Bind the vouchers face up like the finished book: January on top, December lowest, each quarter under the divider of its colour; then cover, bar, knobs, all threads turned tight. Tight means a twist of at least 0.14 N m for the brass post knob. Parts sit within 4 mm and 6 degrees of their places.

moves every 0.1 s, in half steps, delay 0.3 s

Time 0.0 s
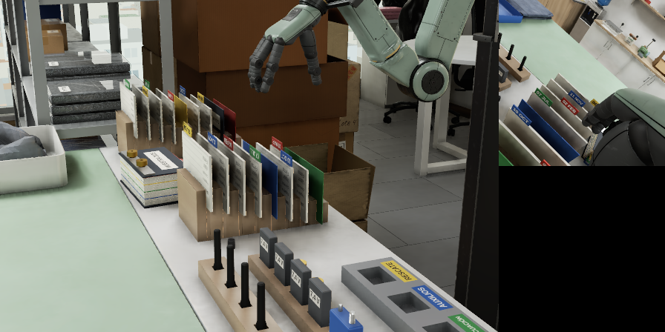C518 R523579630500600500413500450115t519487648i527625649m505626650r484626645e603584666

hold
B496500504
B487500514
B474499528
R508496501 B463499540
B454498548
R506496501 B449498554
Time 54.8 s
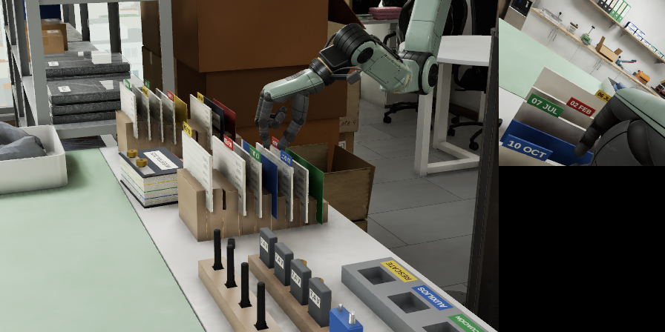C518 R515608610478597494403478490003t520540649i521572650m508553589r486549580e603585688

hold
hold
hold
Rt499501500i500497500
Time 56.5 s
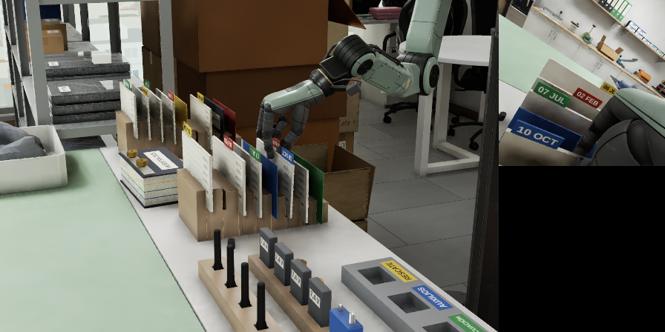C518 R515611611478597494403478490000t518548648i523564650m508553584r486549575e604586689

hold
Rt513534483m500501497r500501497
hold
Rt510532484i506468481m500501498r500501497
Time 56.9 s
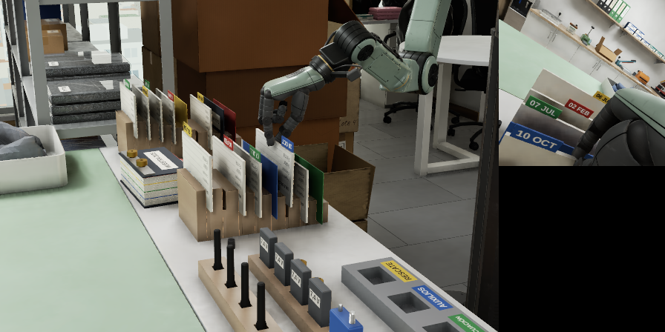C518 R515605610478597494403478490000t514548647i523564650m508553579r486550571e603585688

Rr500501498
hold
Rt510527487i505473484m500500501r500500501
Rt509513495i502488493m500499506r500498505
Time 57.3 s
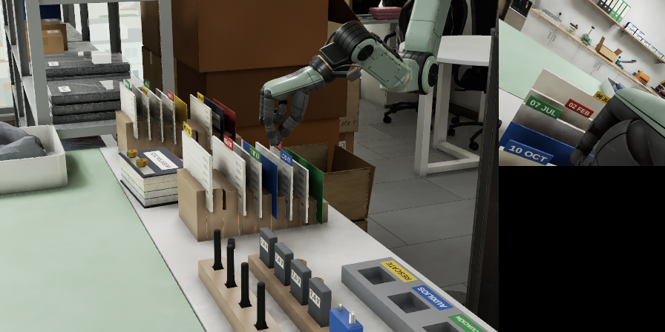C518 R515605610478597494403478490000t513552646i524558648m508554576r486551568e603585688

Rt507494502i499508501m500501509r500500508
Rt506487503i498515503m500499511r500498510
Rm500499509r500499508
hold
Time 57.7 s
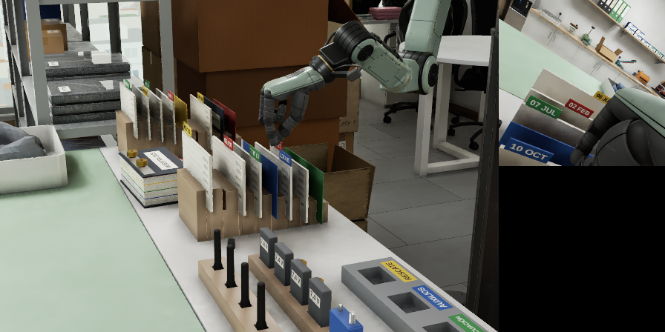C518 R515605610478597494403478489000t513552646i524559648m508553579r486550570e603585688

hold
hold
R500512500t501500500i500500499
R500532500t501501500i499499499
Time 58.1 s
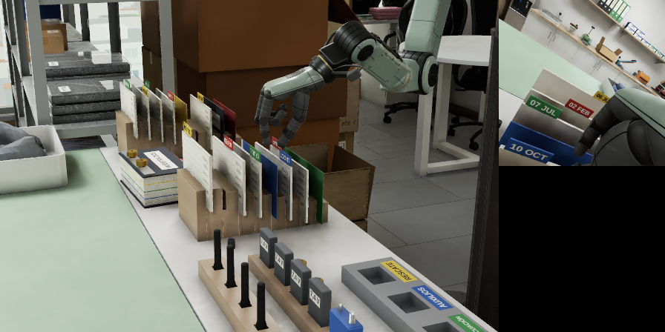C518 R515605610478597494403478489003t518540648i522573651m508552590r486549580e603585688

R500540500
R500534500
R500522500
hold
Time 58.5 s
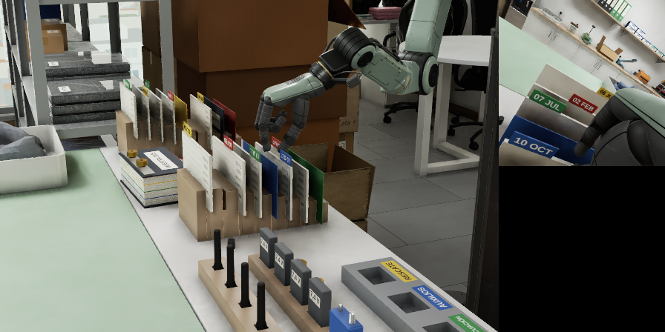C518 R515610610478597494403478489003t519540648i521572650m508552590r486549580e604586688

hold
hold
R500500502
hold
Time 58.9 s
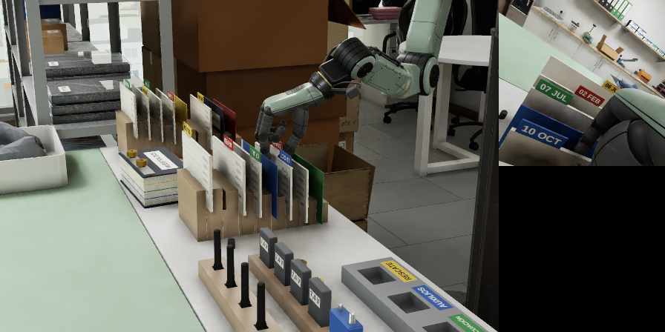C518 R515614610478597494403478490003t519540648i521572650m508552590r486549580e604586689

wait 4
Rt500501500i500499500
Rt500504500i500496500
hold
Rt500504500i501495500
Rt500504500i501495500
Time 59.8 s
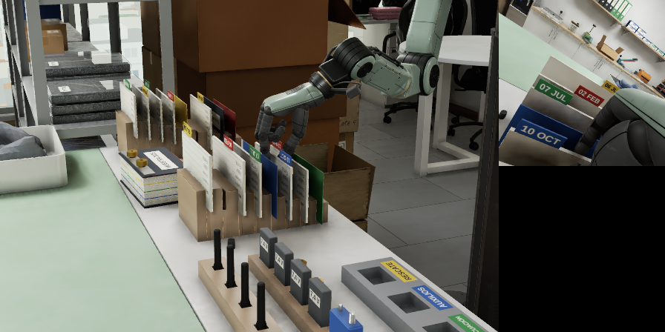C518 R515614611478597494403478489002t519541648i521572650m508552590r486549580e604586690

Rt500504500i501495500
Rt501505498i501494498m500500499
Rt502519492i503480491m500500497r500500497
Rt504533484i506468482m500499496r500500496
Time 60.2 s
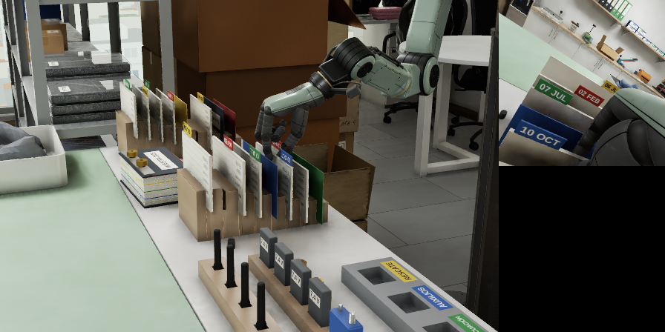C518 R515614611478597494403478489000t519545649i522567651m508552590r486549580e604586690

Rt505537481i507465480m500500496
R500496500t506536482m500500496r500500497
R500480500m500500496r500500497
R500466500m500500496r500500497
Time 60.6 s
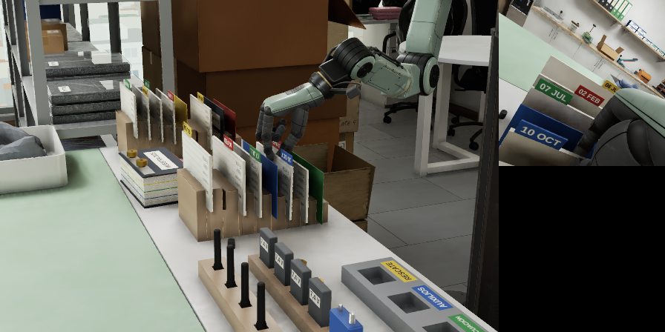C518 R515614611478597494403478489000t519547648i522564649m508552587r486549577e604586690

R500462500m500500496r500501497
R500464500m500500496r500501497
R500478500
Rm500500497r500501497
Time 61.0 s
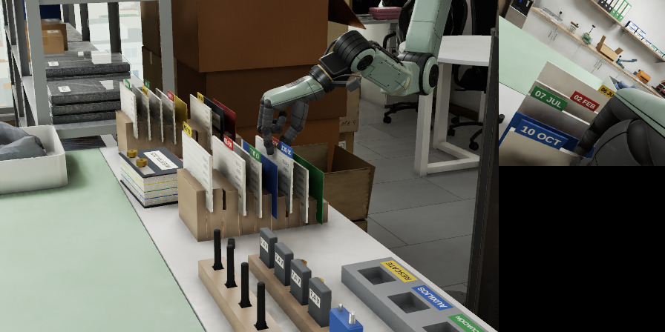C518 R515609611478597494403478490000t519548647i523564649m508552582r486549573e604586689

hold
Rm500501498r500501497
R500494500
R500472500
R500446502
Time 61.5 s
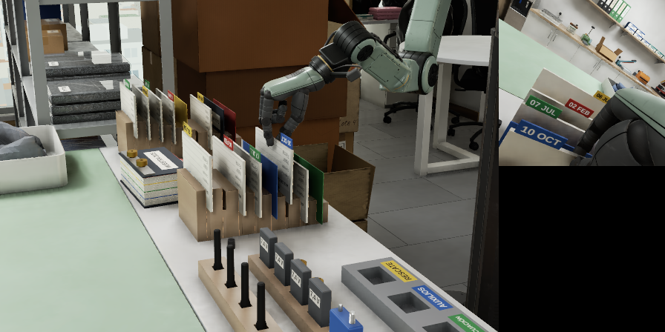C518 R515605610478597494403478490000t519548647i523564649m508552577r486551569e603585688

R496424510
R492412521
R487414540
R480420557
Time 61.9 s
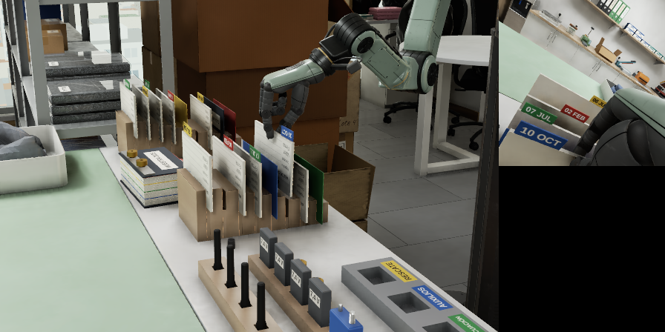C518 R515599611478597494403478490000t519548647i523564649m508553576r486551568e602584686

R476434571497496504500
R477448577492494511500
R484472572488490520500
R492490561485488526500
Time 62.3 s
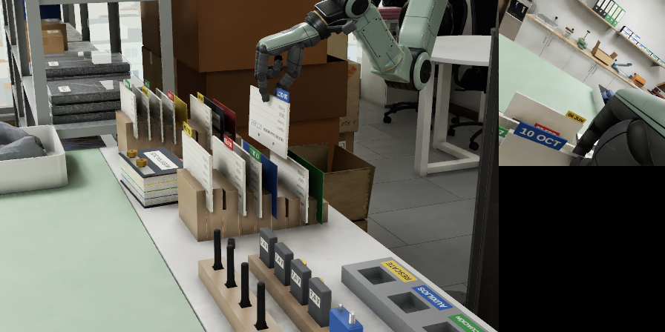C518 R512581619478597493403477489000t519548647i523564649m508553576r486551568e597582685

R497502554483488530500
R500508549483488530500
R500514547481488529500t508535482m500501499r500501500
R500518547481490531500
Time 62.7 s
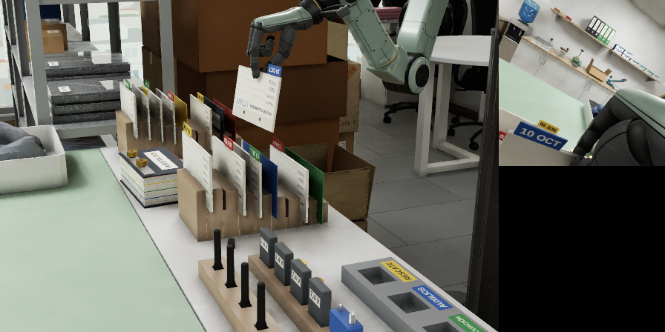C518 R507573634466593483408464485000t519548647i523564649m508553576r486551568e601588697

R502522545481492531500
R505524543481494529500
R505526541481496527500
R503528541481496527500
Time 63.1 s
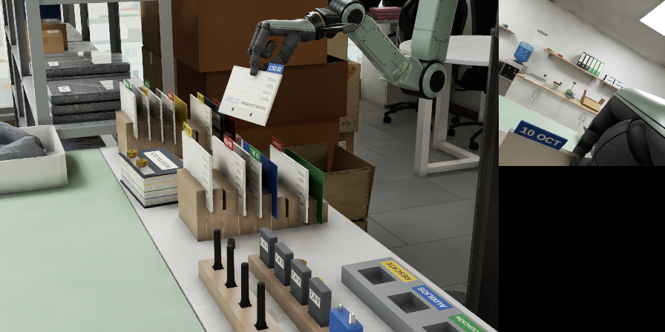C518 R506575644449579467420442484000t520548647i523564649m508554576r486552567e617594715

R503530541481498527500
R503532541481500527500
R505536539481502527500
R505542541481504527500
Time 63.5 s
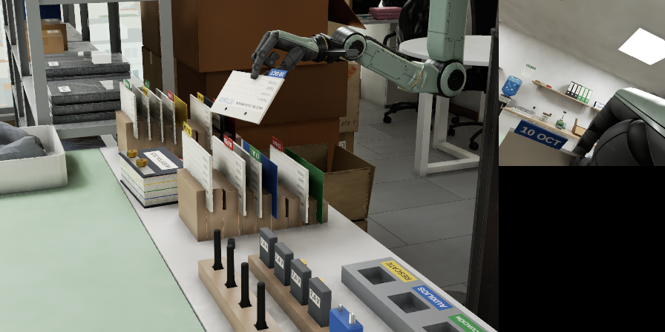C518 R506580652436562454435425490000t520548647i523564649m508554575r486552568e632595725

R505546541483506526500
R506554546487512526500
R510562550489514527500
R512566551492516523500
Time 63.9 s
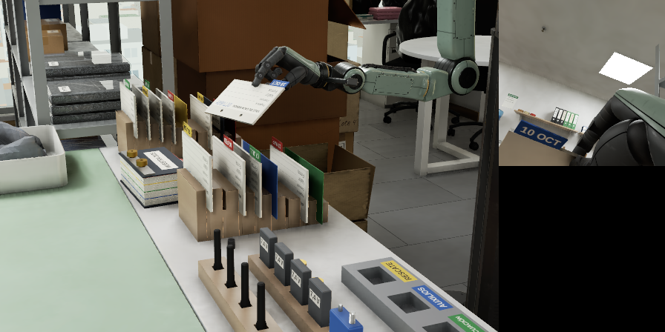C518 R507587661425540448451413503000t520548647i523564649m508554575r486552568e641594729

R514564549495518519500
R513558543497518516500
R512550537500518512500
R509540528500514510500
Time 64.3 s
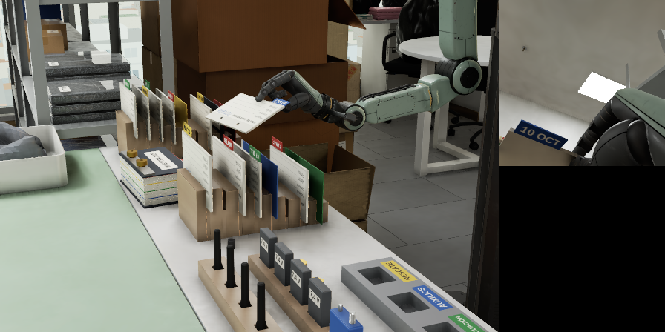C518 R509600672414521453469406514000t520548647i523564649m508554575r486552568e642594729

R507530521499510506500
R502516513499508504500
R499506504
hold
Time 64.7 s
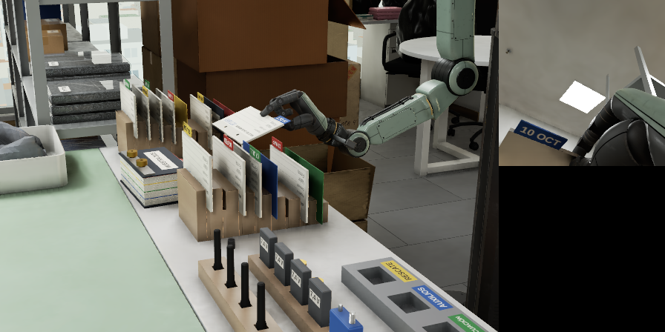C518 R512611681408511463481404519000t520548647i523564649m508554575r486552567e639594727

hold
R501508494500500502500
R502518490497502506500
R501518492
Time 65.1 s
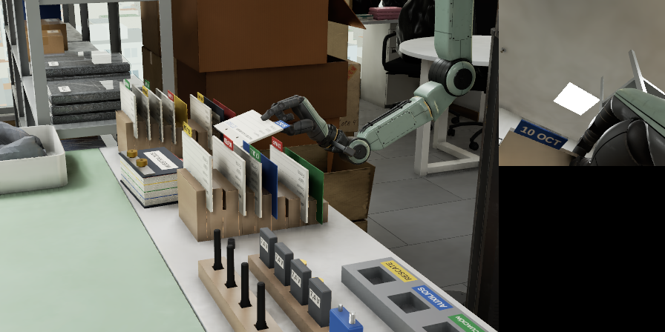C518 R512614683406509467483403520000t520548647i523564649m508554575r486552568e638595727

R499514496
R500512500
R500510500
R500510500
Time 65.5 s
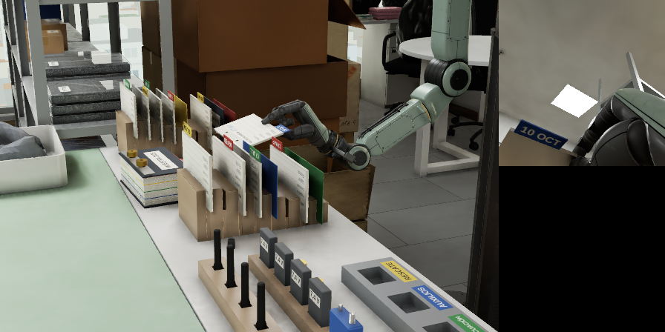C518 R512616682406507468486403521000t520548647i523564649m508554575r486552568e634595726

R498514500
R500534500
R500552500
R500552500
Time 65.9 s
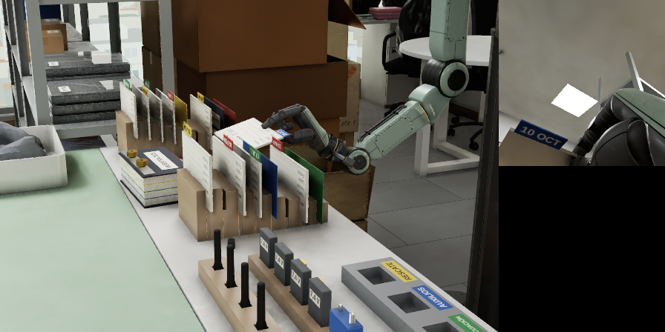C518 R512619682406507468486403521000t520548647i523564649m508554575r486552568e632595725

R500540500t509535482i507466481
R500522500
R500506500500500500500
hold
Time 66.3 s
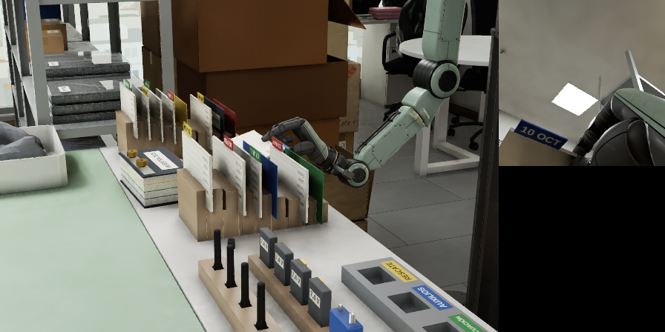C518 R512628682406506467486403521000t520548647i523564649m508554575r486552568e625595722

hold
R500502500t506527488i505474487
R500506500t502510497i501491497
R500508500t500499500i500501500
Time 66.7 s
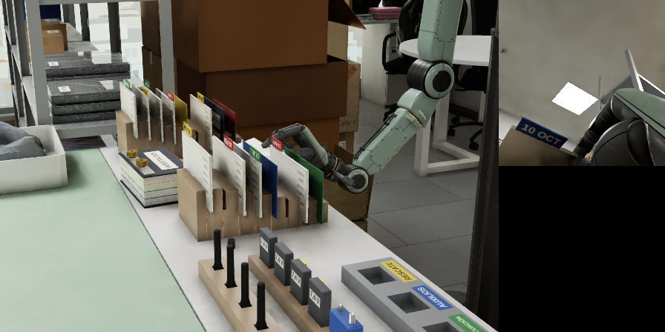C518 R512631682406506467486403521000t520548647i522564649m508554575r486552568e622595720

R500506500
R500506500t500499500
R504506501i500500499
R517502507t501498499i500502499
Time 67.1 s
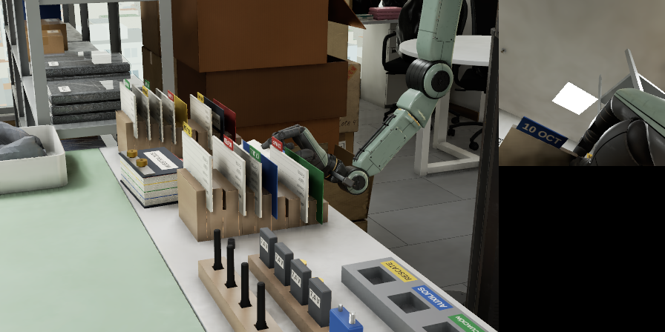C518 R512632682406506467486403521000t519546648i522566650m508554575r486552568e620595720

R531492511t501498499i499503500
R527472509i499503500
R516454501500498498500
R498446486505494495500i500501500m500500502r500499503
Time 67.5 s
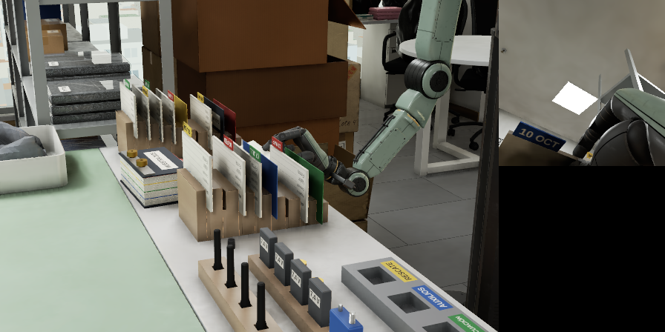C518 R513633682406506467486403521000t519544648i522567649m508554575r486552568e621595720

R485444471508488489500t500499501i500502501m500496505r500499506
R476444459511486486500m500499507r500499506
R476448451515484482500t500499501m500498506r500499506
R475450445518482479500m499501507r500498505
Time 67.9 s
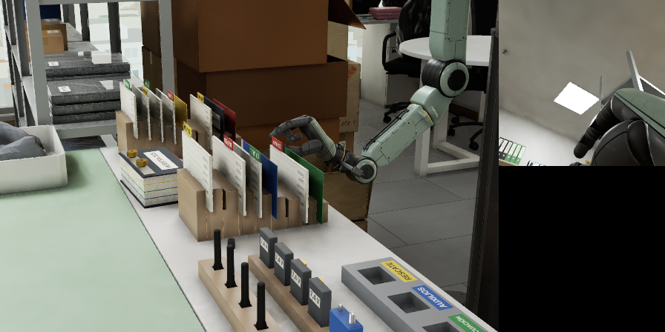C518 R517625682407509466483403519001t520542647i522569649m508554576r486552568e634595726

R477454441518482477500m499500506r500498505
R482460440518484475500m500501505
R482462438518486475500i500501500
R482464436518488475500m500500502r500500501
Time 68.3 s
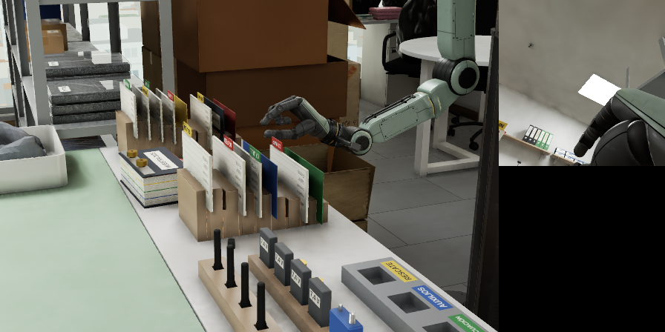C518 R512614671414526457469405506001t520541648i522571650m508552584r486550576e641594729

R488470441518490477500
R490476452514494480500
R491478456511498482500
R492478452512500480500
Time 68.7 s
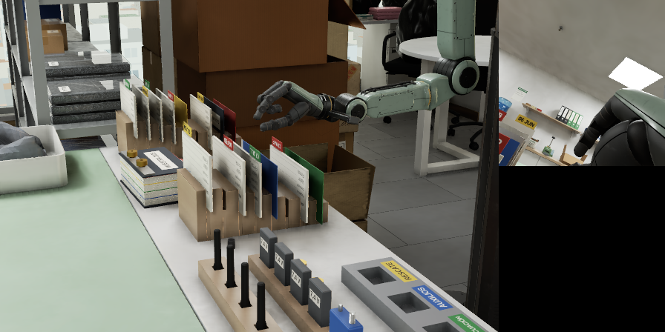C518 R508605656427550454450415487002t520541648i522572650m508552589r486549579e639594729

R492474442514500476500
R493474434515500474500
R493476432515504472500
R493476432515508472500
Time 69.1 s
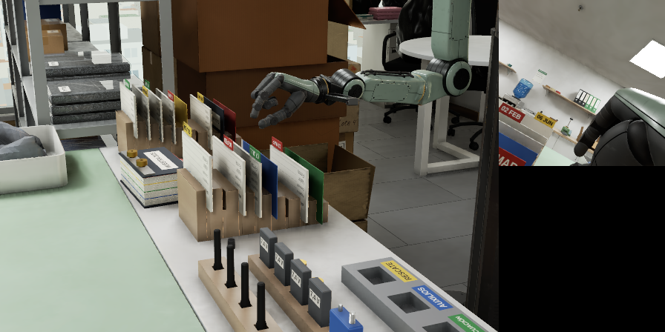C518 R507602647435563458439423479002t520541648i522572650m508552590r486549580e634595726

R495478432515512472500
R496482430515514470500
R496484430513516470500
R497490433513518470500
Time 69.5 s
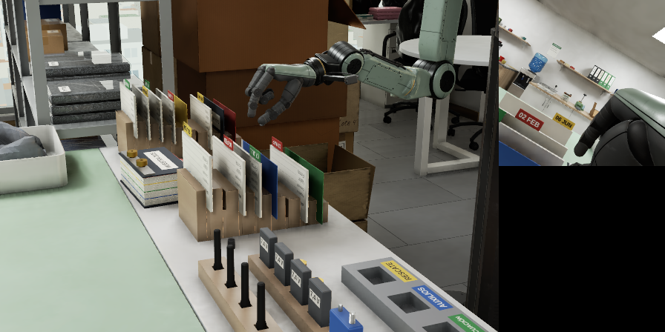C518 R506597633448579468425440473002t520541648i522572650m508552590r486549580e620594716

R499500435513520472500
R500512439513522474500
R502534454510518479500
R501554470506512487500
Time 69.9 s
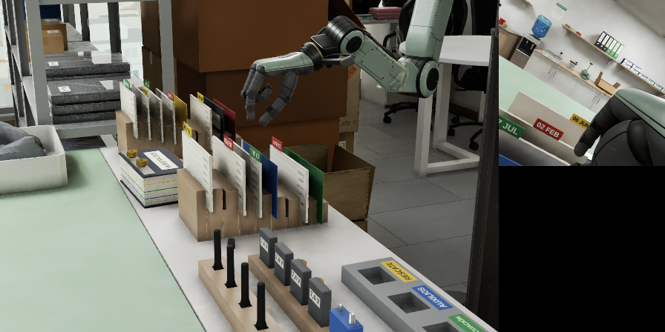C518 R506595618465592482410461479002t520541648i522572650m508552590r486549580e605589698

R500562486
R501556496500500498500
R502544502
R502534502
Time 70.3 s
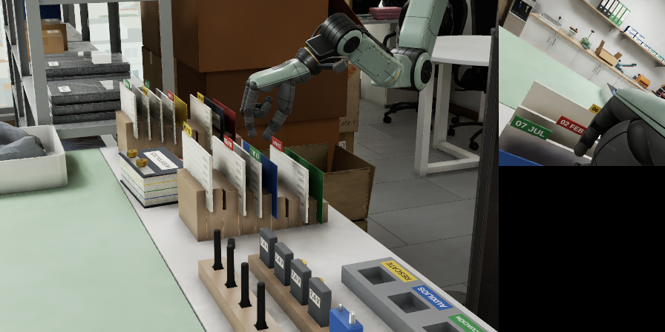C518 R507602608478597493403477489002t520541648i522572650m508552590r486549580e598582684

R500520500
R500506500
hold
hold
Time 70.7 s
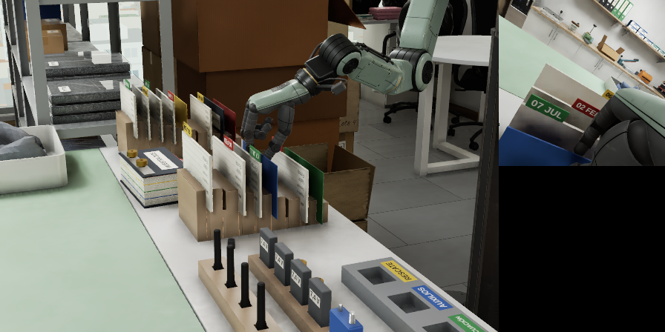C518 R507612608479598494403478489002t520541648i522572650m508552590r486549580e599583685

Ri500499500
Rt500504500i500496500
Ri500495500
Rt500504500i500495500
Rt500504500i501495500
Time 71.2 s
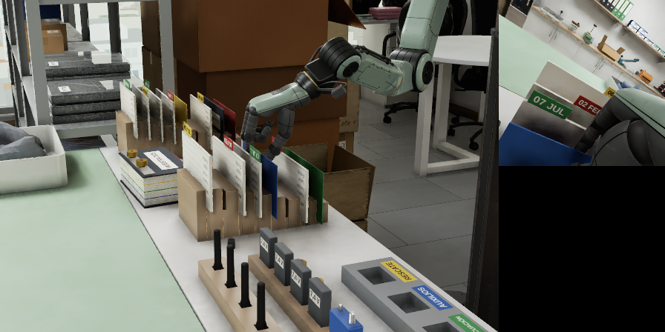C518 R507613608479597494403478489002t520541648i522572650m508552590r486549580e599583685

Ri501495500
R500498500t500504500i501495500
R500486500t500503499i500496498
R500470500t502518493i503482492m500500497r500500498
